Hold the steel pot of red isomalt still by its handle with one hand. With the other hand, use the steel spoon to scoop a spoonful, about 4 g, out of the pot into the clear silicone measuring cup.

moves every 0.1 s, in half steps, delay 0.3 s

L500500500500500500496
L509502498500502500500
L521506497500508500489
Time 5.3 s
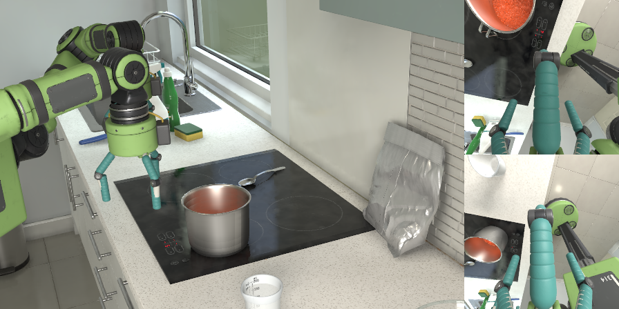C522 R450613489500600500460500408102e393569452 L438615574500600500460500408102e397574629

L543512493500516500500
L564518490500524500487
L587526487500532500500
L608532484500538500485
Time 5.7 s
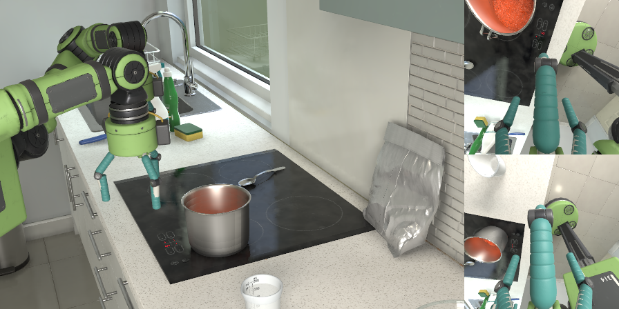C522 R450613489500600500460500408102e393569452 L440616574500600500458500409090e398573629

L623536481500544500500
L632538481500548498485
L636538480499548498500
L636540480499550498486
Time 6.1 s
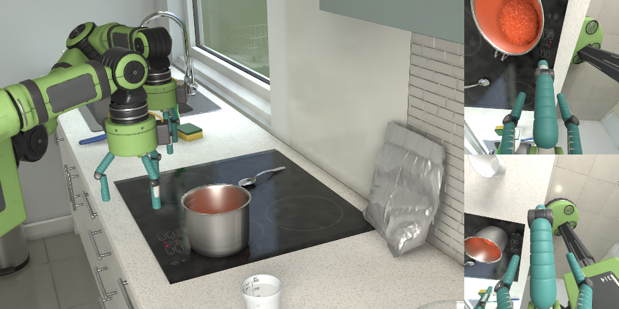C522 R450613489500600500460500408102e393569452 L454620571499600500442500419066e406571623

L636540480499548498500
L634538480499548498494
L615544481499542496500
L586552485499532496500
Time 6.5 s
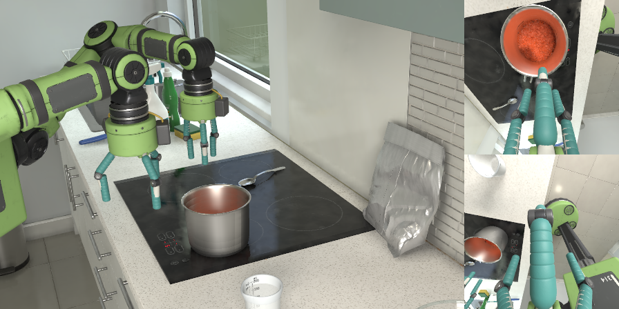C522 R450613489500600500460500408102e393569452 L477626568499600500422499438043e419569611

L551554491501520496500
L525548498
L508532500
L502518500
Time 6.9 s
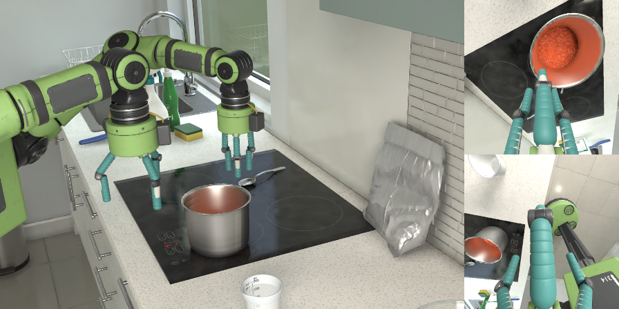C522 R451613489500600500460500408102e393569452 L495634565499600500410499457039e432573598

hold
hold
hold
hold
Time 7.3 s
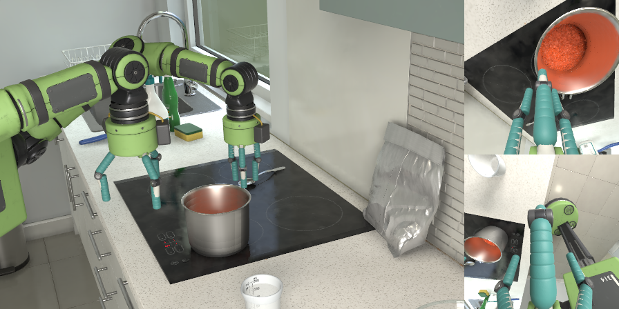C522 R450613489500600500460500408102e393569452 L497640564500600500408500460039e435576596

L500512500
L500528498
L499546498500502502500
L499556496
L500554498500502500500
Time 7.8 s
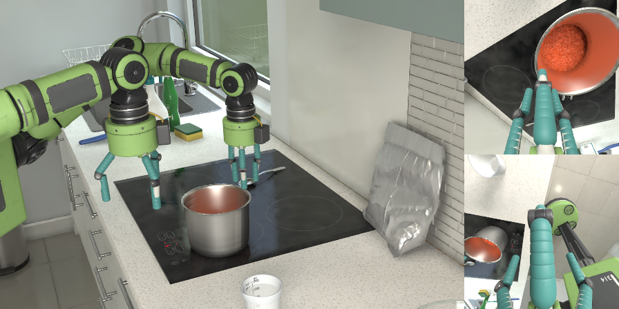C522 R450613489500600500460500408102e393569452 L497641564500600500409501460039e435576597

L500546498500502500500
L500528498
hold
hold
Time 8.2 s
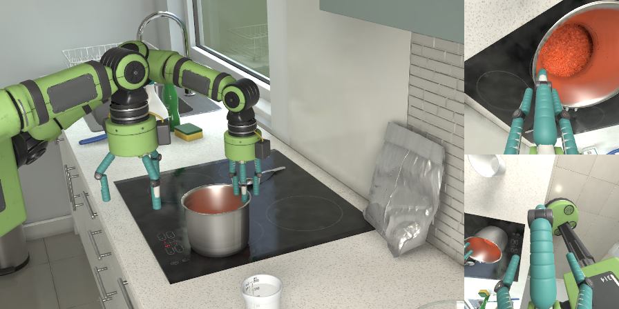C522 R451613489500600500460500408102e393569452 L497649564500600500408500461039e436579597

L500500500
L500500500500500500462
hold
hold
